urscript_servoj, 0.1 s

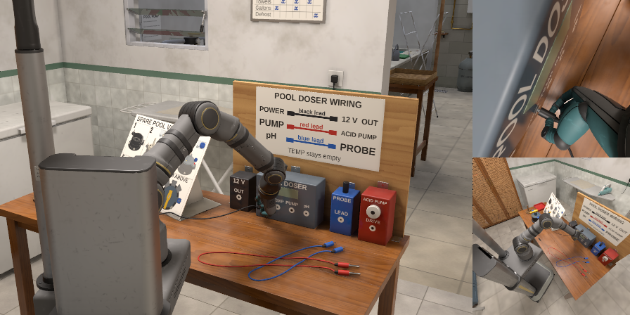R joints 31 48 -15 87 -124 -46 -125, 522 -257 46, 73 55 -42, -21 -40 -89, 1, tips 13 30 90, 15 49 92, 5 37 53. Torso joints 577. Base. Camera -1040 -353 725, 95 10 -31, 11 -99 0
servoj([0.5468, 0.8461, -0.2537, 1.5201, -2.1579, -0.8079, -2.1773])
rq_move(251)
set_thumb([0.013, 0.030, 0.090])
set_index([0.015, 0.049, 0.092])
set_middle([0.005, 0.037, 0.053])
set_torso([0.577])
set_base([0.000, 0.000, 0.0000])

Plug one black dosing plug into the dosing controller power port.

servoj([0.5379, 0.8706, -0.2606, 1.4606, -2.1684, -0.8249, -2.1411])
rq_move(254)
set_thumb([0.018, 0.048, 0.079])
set_index([0.019, 0.031, 0.079])
